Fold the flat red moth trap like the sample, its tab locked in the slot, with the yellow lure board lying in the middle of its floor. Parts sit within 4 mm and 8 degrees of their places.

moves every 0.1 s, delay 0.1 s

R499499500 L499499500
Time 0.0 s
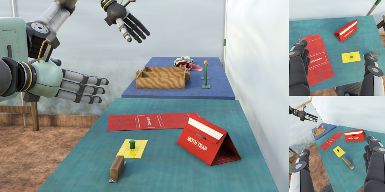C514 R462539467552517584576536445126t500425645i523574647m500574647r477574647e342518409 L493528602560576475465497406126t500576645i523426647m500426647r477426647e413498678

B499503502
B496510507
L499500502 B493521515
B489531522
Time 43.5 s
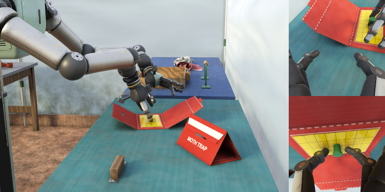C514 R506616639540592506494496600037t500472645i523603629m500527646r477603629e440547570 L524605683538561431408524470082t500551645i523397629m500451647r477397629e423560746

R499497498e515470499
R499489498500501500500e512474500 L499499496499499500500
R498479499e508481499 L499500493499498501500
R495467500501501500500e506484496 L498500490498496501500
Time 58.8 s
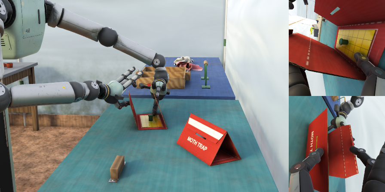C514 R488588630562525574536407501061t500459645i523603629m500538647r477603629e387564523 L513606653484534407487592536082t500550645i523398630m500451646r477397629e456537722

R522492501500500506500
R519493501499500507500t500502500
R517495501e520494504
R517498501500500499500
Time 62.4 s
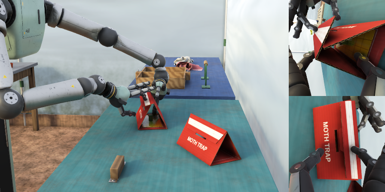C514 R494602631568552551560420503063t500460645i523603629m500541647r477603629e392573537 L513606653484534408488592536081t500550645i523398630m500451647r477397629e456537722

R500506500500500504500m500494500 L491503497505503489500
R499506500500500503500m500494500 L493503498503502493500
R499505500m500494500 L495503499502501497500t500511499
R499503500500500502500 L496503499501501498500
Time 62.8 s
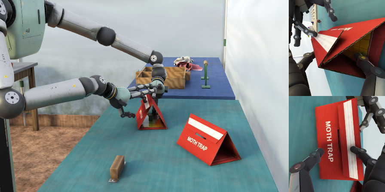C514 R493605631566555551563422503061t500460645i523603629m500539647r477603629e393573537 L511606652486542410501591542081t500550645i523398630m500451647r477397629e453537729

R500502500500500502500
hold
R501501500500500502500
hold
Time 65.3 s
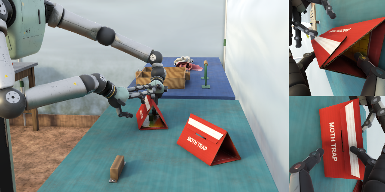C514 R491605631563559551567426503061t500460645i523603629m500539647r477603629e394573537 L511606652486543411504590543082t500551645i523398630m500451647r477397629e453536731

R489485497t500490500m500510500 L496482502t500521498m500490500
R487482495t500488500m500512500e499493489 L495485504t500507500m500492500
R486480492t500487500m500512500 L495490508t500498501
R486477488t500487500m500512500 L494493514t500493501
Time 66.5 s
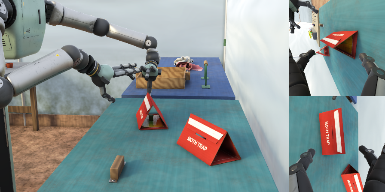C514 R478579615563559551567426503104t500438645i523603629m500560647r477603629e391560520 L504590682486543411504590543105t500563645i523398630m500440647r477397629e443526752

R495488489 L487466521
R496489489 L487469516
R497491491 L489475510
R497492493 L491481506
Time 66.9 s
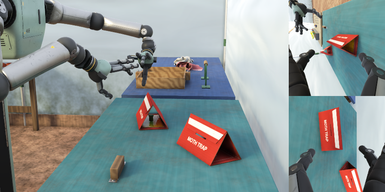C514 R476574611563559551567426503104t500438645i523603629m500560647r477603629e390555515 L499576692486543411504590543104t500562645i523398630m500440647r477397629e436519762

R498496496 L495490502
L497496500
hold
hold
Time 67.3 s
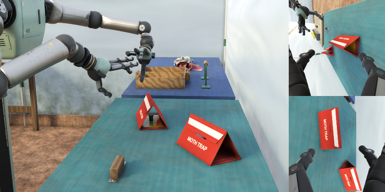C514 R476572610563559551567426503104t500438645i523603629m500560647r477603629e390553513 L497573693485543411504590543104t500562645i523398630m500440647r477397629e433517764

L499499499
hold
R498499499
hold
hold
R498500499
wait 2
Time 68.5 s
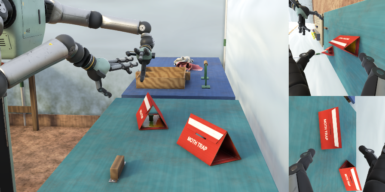C514 R475572609563559551567426503104t500438645i523603629m500560647r477603629e389553513 L497573693485543411504590543104t500562645i523398630m500440647r477397629e433517764

hold
hold
hold
hold
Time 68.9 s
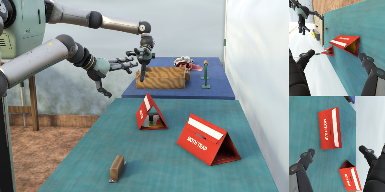C514 R475572609563559551567426503104t500438645i523603629m500560647r477603629e389553513 L497573693485543411504590543104t500562645i523398630m500440647r477397629e433517764

done
